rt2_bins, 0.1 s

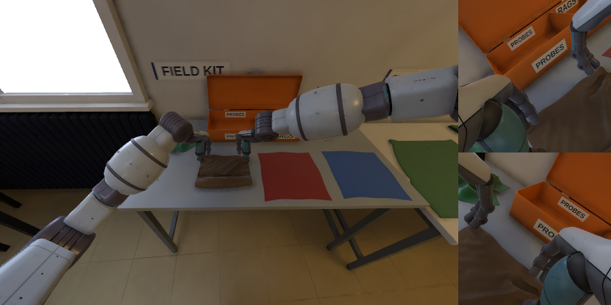R 741 -65 886, -10 7 -99, 97 22 -8, 40, tips 21 28 153, 30 88 154, 6 88 155. L 735 118 887, -10 -6 -99, -97 22 8, 41, tips 21 -27 153, 30 -89 154, 6 -89 155. Base. Head 0 45. Camera 196 0 1448, 71 0 -71, 0 -100 0

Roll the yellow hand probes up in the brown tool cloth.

0 130 129 129 123 122 129 162 128 128 128 128 128 128 128 128 128 129 128 129 132 121 127 161 128 128 128 128 127 128 128 128 128 128 128 128 128 128
